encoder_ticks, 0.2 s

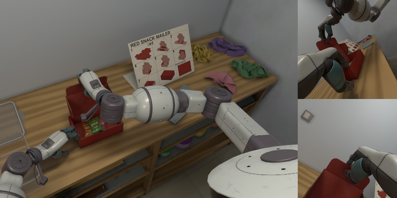R joints 95 21 -76 104 -2 -83 77, 847 82 258, 65 -2 -76, 76 -2 65, 0, tips 24 57 148, 30 74 151, 5 75 149. L joints 66 61 -53 98 128 -36 -68, 721 217 71, 23 -48 -85, -37 76 -53, 58, tips 22 -19 153, 30 -97 155, 6 -97 154. Torso joints 461. Base. Camera 115 306 1034, 52 -41 -75, -53 -84 10
3133,2291,1187,3234,2026,1101,2927,0,24,57,148,30,74,151,5,75,149,2802,2740,1445,3162,3502,1634,1278,58,22,-19,153,30,-97,155,6,-97,154,461,0,0,2048

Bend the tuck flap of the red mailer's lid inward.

3111,2293,1144,3218,1882,1132,2993,0,27,81,135,30,58,144,6,60,141,2814,2737,1428,3156,3480,1631,1293,43,22,-19,153,30,-83,152,6,-97,154,459,0,0,2048
